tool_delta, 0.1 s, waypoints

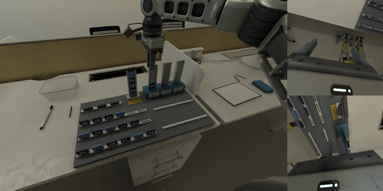R 30 239 456, 0 100 1, -31 -1 95, 18. L -379 157 46, 0 100 0, 95 0 31, 110. Base. Head -18 42. Camera 460, 0 67 74, 100 0 0

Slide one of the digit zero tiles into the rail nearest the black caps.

R529465525501501501500 L500500500 B500500501
